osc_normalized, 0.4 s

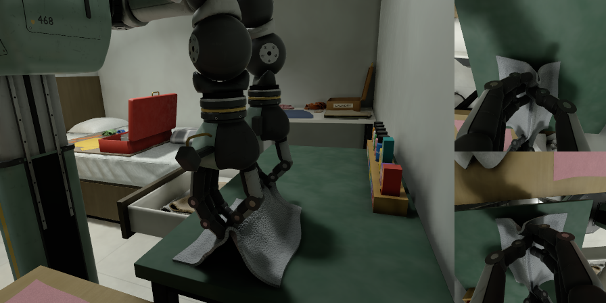R 615 -182 921, -1 0 -100, -100 0 1, 1, tips 0 -5 142, 23 4 144, 0 14 148, -23 5 145. L 616 -11 921, -1 0 -100, 100 0 -1, 2, tips 0 6 143, 23 -5 144, 0 -13 147, -23 -6 145. Base. Camera 774 -521 1121, -41 88 -25, 91 41 -5

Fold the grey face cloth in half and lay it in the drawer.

[-0.005, -0.001, 0.187, 0.006, -0.015, 0.000, 1.00, 0.000, 0.008, -0.004, 0.000, 0.000, 0.000, 0.000, 0.000, 0.000, 0.000, -0.006, -0.005, -0.004, -0.001, 0.187, 0.000, 0.000, 0.000, 1.00, 0.000, 0.000, 0.000, 0.000, 0.008, 0.003, 0.000, 0.008, 0.001, 0.000, 0.000, 0.000, 0.000, 0.000, 0.000]
